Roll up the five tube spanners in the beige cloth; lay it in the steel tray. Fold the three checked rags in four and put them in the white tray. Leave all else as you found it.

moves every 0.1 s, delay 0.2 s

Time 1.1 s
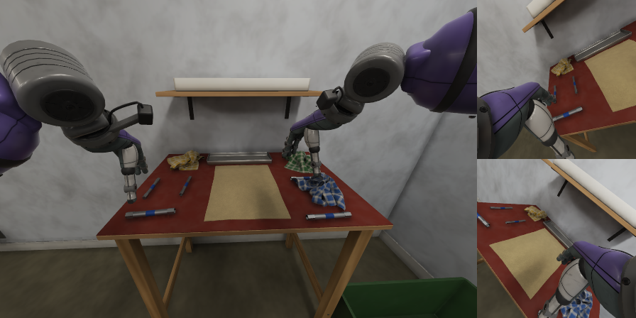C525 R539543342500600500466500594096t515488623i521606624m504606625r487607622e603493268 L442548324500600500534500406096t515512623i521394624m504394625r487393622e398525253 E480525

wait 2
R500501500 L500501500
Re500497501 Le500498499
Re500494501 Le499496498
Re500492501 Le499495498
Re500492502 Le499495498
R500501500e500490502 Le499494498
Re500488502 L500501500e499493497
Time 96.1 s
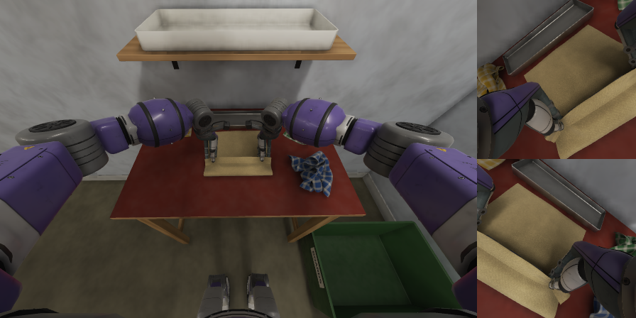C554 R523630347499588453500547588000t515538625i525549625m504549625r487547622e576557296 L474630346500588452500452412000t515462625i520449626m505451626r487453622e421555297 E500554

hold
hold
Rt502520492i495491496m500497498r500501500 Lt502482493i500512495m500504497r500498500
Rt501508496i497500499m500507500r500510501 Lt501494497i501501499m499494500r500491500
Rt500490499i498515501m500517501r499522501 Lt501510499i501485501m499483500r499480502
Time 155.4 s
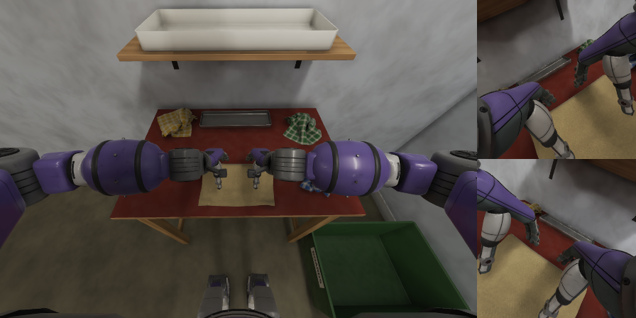C554 R512620322482598498485500599096t515490624i521604625m504604626r487605622e597559281 L485620322518598497485500401096t515511623i521396624m504396625r488395622e400558281 E500554

R500512477 L501511477e499507493
R500515485 L501515484e501507496
R500516493 L501516492
R500513499 L500513498
R500505503 L500505504
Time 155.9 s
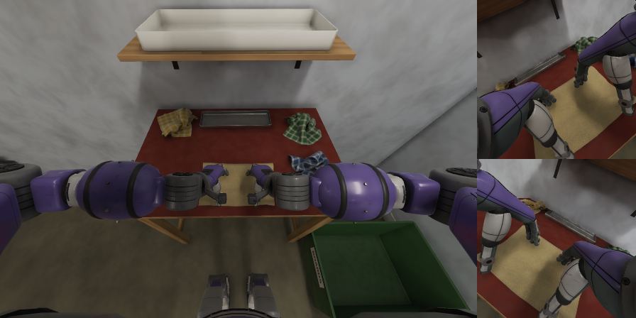C554 R512625309482598498485499599096t515490624i521604625m504604626r487605622e598564275 L485625309518598498485500401096t515511623i521396624m504396625r488395622e399562277 E500554

R500501506 L500501506
R500500509e498495506 L500500509
R500499510 L499500510
R500499511 L499499511
R500500511 L500499511
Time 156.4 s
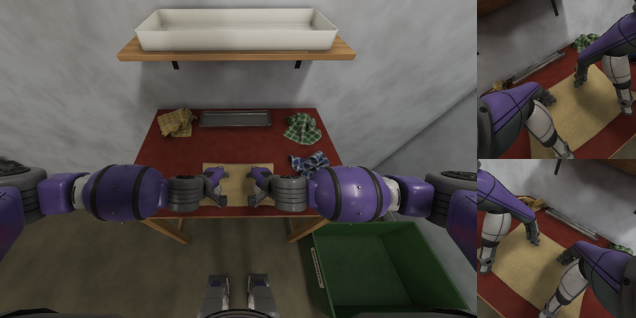C554 R512628311482598498485500599096t515490624i521604625m504604626r487605622e598565276 L485628311518598497485500401096t515511623i521396624m504396625r488395622e400563277 E500554

R500500511 L500500511
R500499510 L500500510
R500500511 L500500510
R500500511 L500501511
R500500511 L500501511
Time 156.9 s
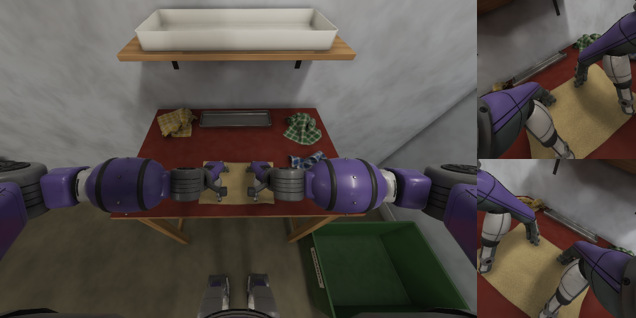C554 R512628316482598498485500599096t515490624i521604625m504604626r487605622e597564278 L485628316518598498485500401096t515511623i521396624m504396625r488395622e400562279 E500554

R500500510 L500501511
R500501510 L500500510r500501500
R500502511r500500499 L500501511
R500502511 L500502511r499500500e503496506
R500503511m500502500 L500502511m500498500
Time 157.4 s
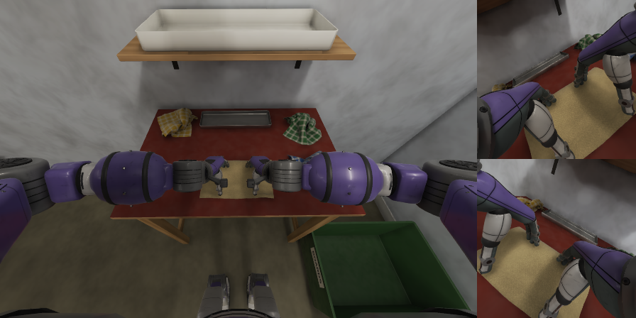C554 R512628322482598498485499599096t515490624i521604625m504603625r487605622e596563279 L485628322518598498485500401096t515511623i521396624m504396625r488395621e402561280 E500554

R500504511m500502500 L499503511
R500505511498500500500r500500501 L500504511498500500500m500498501
R500503511498500500500 L500502511r501500500
R500501511498500500500 L500501511499500500500m500501500
R500502510e496495506 L500502510499500500500
